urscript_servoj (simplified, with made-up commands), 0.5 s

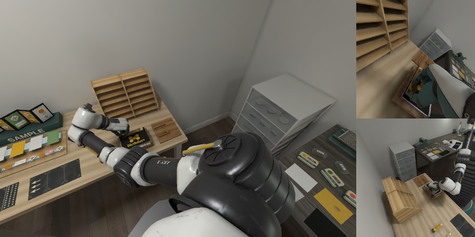R joints 42 -6 47 -38 -104 111, 538 -283 79, 0 0 -100, -36 -93 -1, 12, tips 15 28 124, 15 65 126, 7 45 63, -10 42 56, -22 42 51. Torso joints 459. Base. Head -55 48. Camera 39 -68 710, 39 -55 -74, -82 -58 0
servoj([0.7371, -0.0960, 0.8130, -0.6641, -1.8103, 1.9435])
rq_move(224)
set_thumb([0.015, 0.028, 0.124])
set_index([0.015, 0.065, 0.126])
set_middle([0.007, 0.045, 0.063])
set_ring([-0.010, 0.042, 0.056])
set_little([-0.022, 0.042, 0.051])
set_torso([0.459])
set_base([0.000, 0.000, 0.0000])
set_head([-0.9556, 0.8358])

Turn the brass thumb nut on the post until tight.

servoj([0.4062, -0.0671, 1.3828, -0.5810, -1.4104, 0.9449])
rq_move(210)
set_thumb([0.015, 0.024, 0.124])
set_index([0.016, 0.067, 0.125])
set_base([0.000, 0.000, -0.0001])
